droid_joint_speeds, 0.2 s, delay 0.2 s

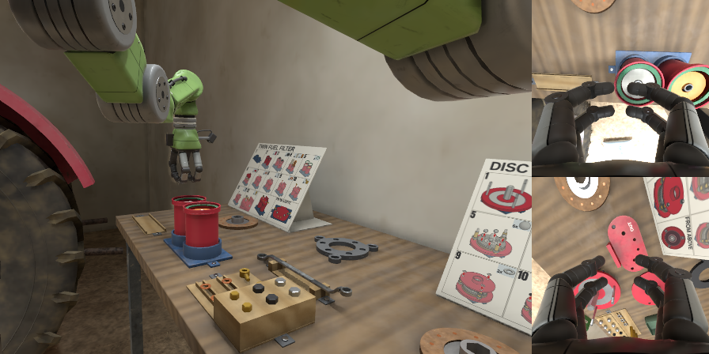R joints 20 -11 70 51 125 141 128, 484 -346 996, 0 0 -100, 92 -40 -1, 41, tips 18 -29 147, 18 28 146, -18 28 146, -18 -28 146. L joints 55 -29 77 57 45 -128 80, 298 521 968, 2 7 -100, -1 -100 -7, 15, tips 19 16 131, 18 -16 131, -18 -15 131, -18 16 131. Torso joints 816. Base. Camera 4 -321 1109, 55 82 -14, 83 -55 2

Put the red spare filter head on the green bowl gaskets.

[0.02, 0.03, -0.13, 0.04, 0.13, -0.14, -0.02, 0.57, 0.000, -0.017, 0.000, 0.000, 0.016, 0.000, 0.000, 0.015, 0.000, 0.000, -0.015, 0.000, 0.00, 0.00, 0.00, 0.00, 0.00, 0.00, 0.00, 0.88, 0.000, 0.000, 0.000, 0.000, 0.000, 0.000, 0.000, 0.000, 0.000, 0.000, 0.000, 0.000, 0.000, 0.000, 0.000, 0.00]
